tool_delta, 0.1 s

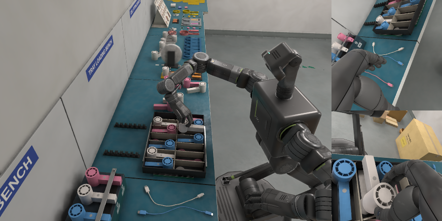R 97 840 918, 5 100 6, 75 0 -67, 42, tips 15 17 124, 24 74 126, 6 74 125, -10 42 56, -22 42 51. L 322 706 353, 0 100 0, 70 0 -72, 96, tips 15 12 123, 21 -106 124, 4 -106 125, -13 -107 122, -28 -104 102. Base. Camera 1736, 0 64 77, 100 0 0

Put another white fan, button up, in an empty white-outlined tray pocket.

R499500502499499500485t502526494i498485497m500487496r500500500l501500500 L500500500500500500500 B500500500
